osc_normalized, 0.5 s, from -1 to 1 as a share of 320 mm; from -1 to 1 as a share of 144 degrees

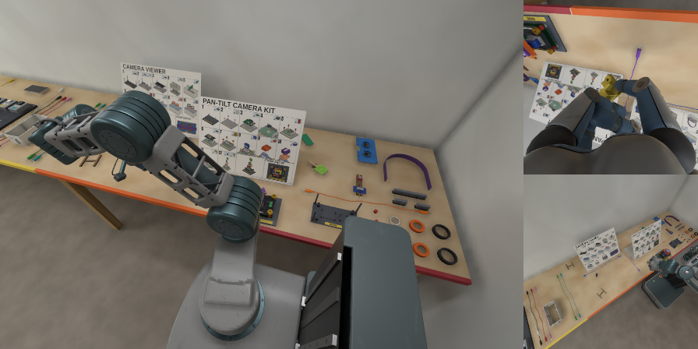R 415 -327 195, -28 -44 -85, 75 -66 10, 0, tips 0 21 129, 23 0 161, 0 -19 96, -23 0 161. Base. Head -74 50. Camera -39 89 749, 17 -61 -77, -96 -27 0

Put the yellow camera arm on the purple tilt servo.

[-0.249, -0.009, 0.001, -0.059, -0.043, -0.198, 1.00, 0.000, 0.000, 0.000, 0.000, 0.000, 0.000, 0.000, 0.000, 0.000, 0.000, 0.000, 0.000, 0.000, 0.000, 0.000, 0.000, 0.000]
